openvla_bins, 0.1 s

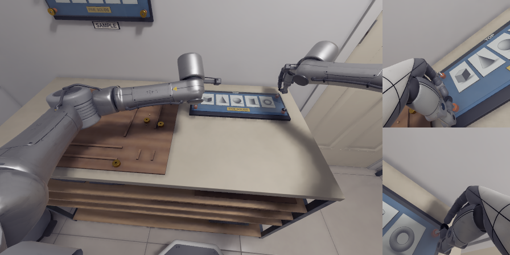R 415 -177 767, 0 67 75, 9 -74 66, 4, tips 17 36 122, 18 65 124, 7 47 73, -11 45 65. L 25 -120 721, 0 67 75, -9 74 -66, 4, tips 17 -36 123, 19 -64 124, 7 -48 70, -11 -45 61. Base. Camera 518, 0 -66 -75

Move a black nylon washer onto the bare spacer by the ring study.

126 130 130 128 128 128 0 128 128 128 128 128 128 128 128 128 128 128 128 126 130 130 128 128 128 0 128 128 128 128 128 128 128 128 128 128 128 128 128 128 128
